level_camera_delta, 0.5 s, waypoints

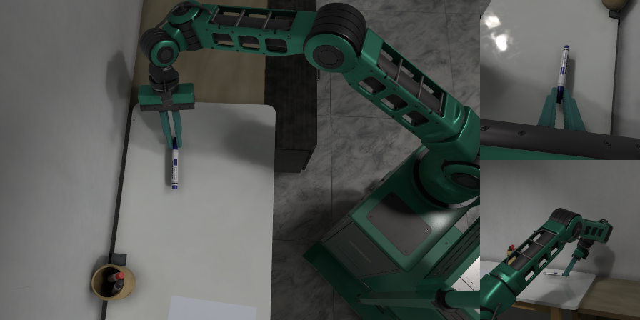R -186 1074 380, 1 87 -50, -100 -2 -5, 13. Camera 1112, -1 96 29, 100 1 0

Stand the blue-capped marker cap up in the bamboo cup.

R474356380555478528487
